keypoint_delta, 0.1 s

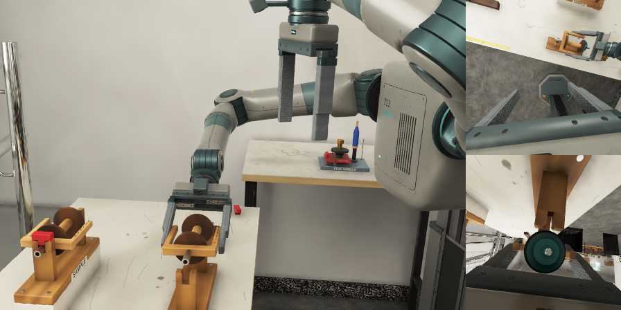R -72 478 971, -7 42 -90, 100 0 -8, 109. L 121 183 844, 0 100 0, -30 0 95, 128. Base. Camera 1461, 1 28 96, 100 -3 0

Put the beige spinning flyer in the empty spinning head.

R500520494508500500491500501 L500500500 B500500500
